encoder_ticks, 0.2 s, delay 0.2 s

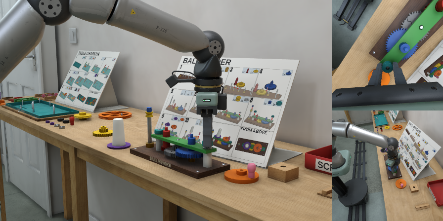R joints 49 42 31 76 -22 68 -151, 566 -306 81, 0 0 -100, 71 71 0, 25. Torso joints 392. Base. Camera -102 -1028 328, 59 79 -17, 80 -60 -1
2606,2520,2403,2914,1803,2822,325,25,392,0,0,2048

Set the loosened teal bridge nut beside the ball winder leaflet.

2524,2495,2263,2916,1902,2804,878,40,392,0,0,2048
